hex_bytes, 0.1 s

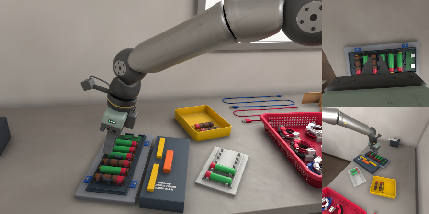R -119 410 615, -26 96 3, 13 0 99, 21. Camera 1301, 1 43 90, 100 -3 0

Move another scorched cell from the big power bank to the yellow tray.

8017F082A8087F7802C1C
